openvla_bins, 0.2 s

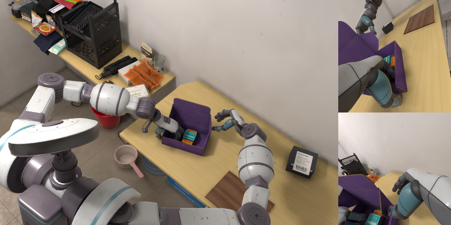R 237 50 1838, -72 22 65, 32 -73 61, 47, tips 21 23 153, 30 91 155, 6 91 155. L -6 126 1916, -6 55 83, -100 -4 -4, 60, tips 22 -17 153, 30 -97 155, 6 -98 154. Base. Camera 2486, 3 -63 -77

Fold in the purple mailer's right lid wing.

115 127 127 126 128 129 82 128 129 128 128 126 128 128 126 128 128 128 128 128 128 128 144 128 128 128 128 127 127 128 128 128 128 128 128
